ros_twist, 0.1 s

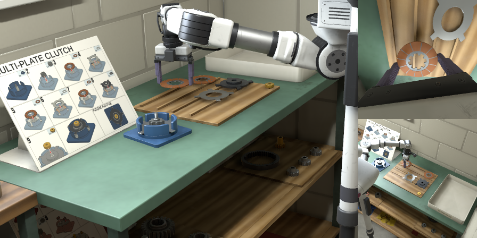R 794 -51 86, 1 -1 -100, -96 -28 0, 100. Base. Camera -336 1479 649, 56 -76 -35, -82 -57 -6

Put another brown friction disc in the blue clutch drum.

twist: {linear: {x: -0.088, y: 0.227, z: 0.013}, angular: {x: 0.00, y: 0.05, z: -0.36}}
gripper: {position: 0.090}
cmd_vel: {linear: {x: 0.000, y: 0.000}, angular: {z: 0.00}}
